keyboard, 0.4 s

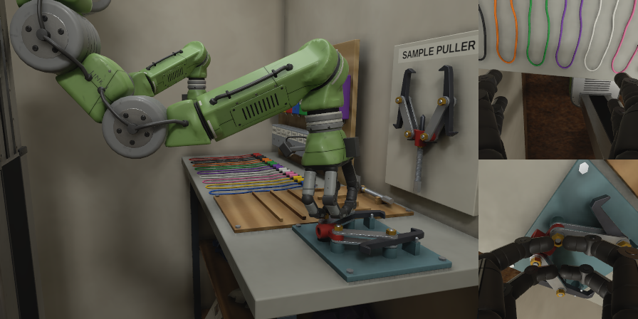R 161 212 594, 12 99 -9, 61 0 79, 8, tips 18 -11 130, 18 12 131, -18 9 129, -18 -8 130. L -137 140 1200, 0 100 0, 31 0 -95, 126, tips 18 74 147, 18 -74 147, -18 -74 147, -18 74 147. Base. Camera 259, 0 18 98, 100 1 0

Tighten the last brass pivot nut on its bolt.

R> a13 s5 e48 x8 thumb 0 1 0 index 0 -2 -1 middle 0 -2 -1
